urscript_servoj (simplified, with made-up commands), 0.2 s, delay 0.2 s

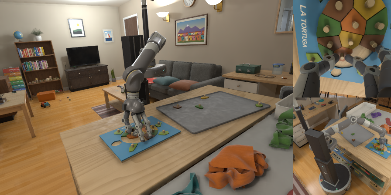R joints 36 70 -43 61 25 63 -92, 455 -640 42, 0 -18 -98, 100 -2 1, 13, tips 0 -19 175, 30 94 176, 0 17 178, -30 98 175. Torso joints 791. Base. Camera 1021 -1159 476, -62 72 -32, 77 63 -8
servoj([0.6272, 1.2196, -0.7424, 1.0689, 0.4437, 1.1018, -1.6059])
rq_move(233)
set_thumb([0.000, -0.019, 0.175])
set_index([0.030, 0.094, 0.176])
set_middle([0.000, 0.017, 0.178])
set_ring([-0.030, 0.098, 0.175])
set_torso([0.791])
set_base([0.000, 0.000, 0.0000])

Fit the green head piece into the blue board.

servoj([0.5727, 1.1646, -0.7767, 1.1035, 0.4118, 1.1708, -1.5635])
rq_move(224)
set_thumb([0.000, -0.022, 0.175])
set_index([0.030, 0.112, 0.166])
set_middle([0.000, 0.020, 0.178])
set_ring([-0.030, 0.115, 0.165])
set_base([0.000, 0.000, -0.0001])
